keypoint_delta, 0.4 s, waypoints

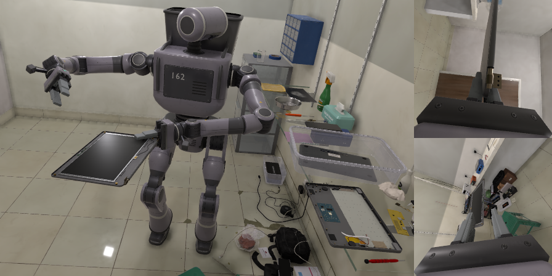R -475 421 1056, 45 29 -84, -62 78 -6, 38. L -183 506 951, -84 1 -55, -4 -100 5, 10. Camera 645, 4 45 89, 100 -9 0

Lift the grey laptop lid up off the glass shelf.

R500500500 L468495529475505550474484550
